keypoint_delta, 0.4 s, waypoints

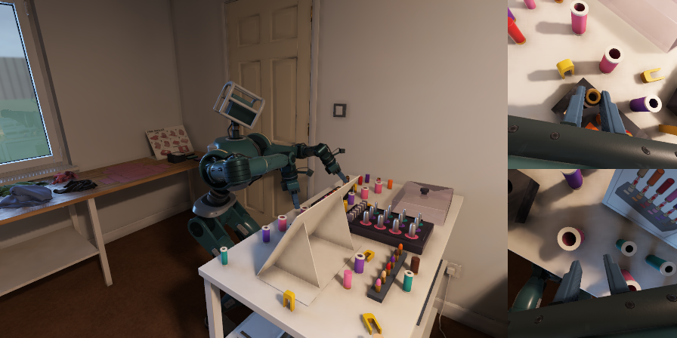R 167 507 1104, 21 98 0, 3 0 -100, 33. L 469 510 1399, 63 77 -10, -17 0 -99, 22. Base. Camera 603, -1 30 96, 100 3 0

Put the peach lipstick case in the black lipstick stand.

R500500500 L497519506501501508498501488 B500500500
